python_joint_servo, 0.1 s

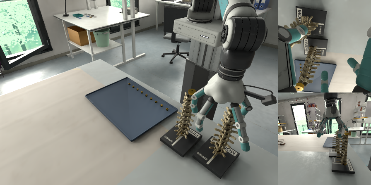R joints -46 62 45 0 72 84, 571 524 245, 0 0 -100, 78 -63 0, 114, tips 0 -65 147, 113 -37 129, 38 53 147, -38 53 147, -113 -36 129. Torso joints 887. Base. Camera 974 721 626, -45 -68 -59, -83 56 -2
arm.servo_j([-0.797, 1.085, 0.791, -0.001, 1.263, 1.473])
arm.gripper.move(0.114)
arm.move_thumb(0.000, -0.065, 0.147)
arm.move_index(0.113, -0.037, 0.129)
arm.move_middle(0.038, 0.053, 0.147)
arm.move_ring(-0.038, 0.053, 0.147)
arm.move_little(-0.113, -0.036, 0.129)
torso.move(0.887)
base.move(0.000, 0.000, 0.000)

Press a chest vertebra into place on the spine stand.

arm.servo_j([-0.797, 1.095, 0.802, -0.001, 1.241, 1.475])
arm.gripper.move(0.115)
